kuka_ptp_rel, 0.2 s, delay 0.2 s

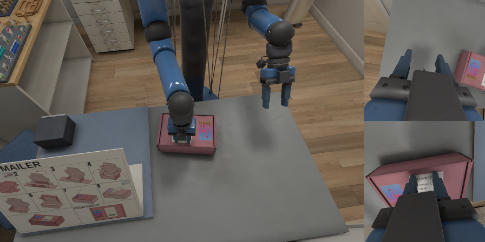R joints -8 15 79 -1 -93 18, 531 -153 84, 3 -1 -100, -17 -98 0, 36. L joints -8 -11 122 -5 -72 7, 497 180 207, 64 0 -77, -1 -100 -1, 56. Torso joints 796. Base. Camera 845 -177 761, -50 4 -86, 12 99 -2

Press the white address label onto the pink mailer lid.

R: PTP_REL {A1 -0.31, A2 -2.88, A3 8.30, A4 0.01, A5 -5.44, A6 0.25}
R: GRIP(76.2)
L: PTP_REL {A1 -0.05, A2 0.02, A3 -0.02, A4 -0.05, A5 -0.01, A6 0.05}
